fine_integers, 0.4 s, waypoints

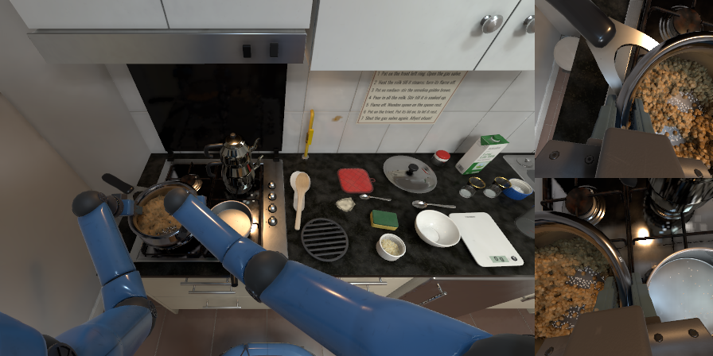R 579 253 189, 50 6 -86, 10 -99 -1, 23. L 560 475 188, 47 2 -88, 7 -100 1, 23. Base. Head 0 50. Camera 106 0 911, 64 0 -77, 0 -100 0
57938,25333,18896,-29905,-1479,-8087,2317,56019,47457,18833,-30411,-1114,-7586,2320,0,0,0,14,8721

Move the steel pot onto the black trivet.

57727,22688,25056,-30109,-1235,-8156,49,55686,44964,25397,-30255,-1307,-7537,0,49,37,0,42,8706
